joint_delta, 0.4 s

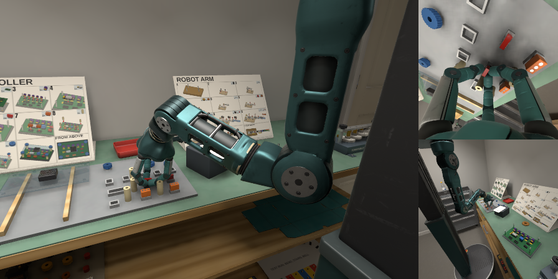R joints -36 -9 119 -24 -64 -133, 388 187 30, 19 22 -96, -98 9 -17, 8, tips 0 -17 152, 8 5 149, -8 5 149. Torso joints 739. Base. Camera -167 290 365, 83 -43 -36, -45 -89 3

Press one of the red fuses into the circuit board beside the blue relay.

R500500504501497498503t500501500i502501501m498501501 B500500500
